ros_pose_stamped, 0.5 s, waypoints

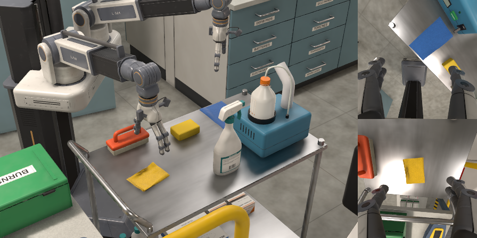R 473 -526 1023, 0 1 -100, 81 -59 0, 121, tips 0 -70 145, 12 68 147, -12 68 147. L 637 -32 1079, 0 0 -100, 0 -100 0, 126, tips 0 75 145, 12 -74 147, -12 -74 147. Camera 818 -1812 2020, -16 81 -57, 98 18 -1
right_pose: {position: {x: 0.4734, y: -0.5264, z: 1.0233}, orientation: {x: -0.891, y: -0.454, z: -0.002, w: 0.004}}
right_gripper: {position: 0.1206}
right_thumb: {thumb_x: 0.0000, thumb_y: -0.0700, thumb_z: 0.1455}
right_index: {index_x: 0.0115, index_y: 0.0677, index_z: 0.1470}
right_middle: {middle_x: -0.0115, middle_y: 0.0677, middle_z: 0.1467}
left_pose: {position: {x: 0.6367, y: -0.0323, z: 1.0789}, orientation: {x: -1.000, y: 0.000, z: 0.001, w: 0.001}}
left_gripper: {position: 0.1261}
left_thumb: {thumb_x: 0.0000, thumb_y: 0.0752, thumb_z: 0.1454}
left_index: {index_x: 0.0115, index_y: -0.0741, index_z: 0.1465}
left_middle: {middle_x: -0.0115, middle_y: -0.0741, middle_z: 0.1465}

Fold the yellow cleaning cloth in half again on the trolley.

right_pose: {position: {x: 0.4734, y: -0.5269, z: 1.0278}, orientation: {x: -0.891, y: -0.454, z: -0.001, w: -0.001}}
right_gripper: {position: 0.1200}
right_thumb: {thumb_x: 0.0000, thumb_y: -0.0689, thumb_z: 0.1455}
right_index: {index_x: 0.0115, index_y: 0.0684, index_z: 0.1466}
right_middle: {middle_x: -0.0115, middle_y: 0.0675, middle_z: 0.1464}
left_pose: {position: {x: 0.6367, y: -0.0324, z: 1.0790}, orientation: {x: -1.000, y: 0.000, z: 0.000, w: 0.000}}
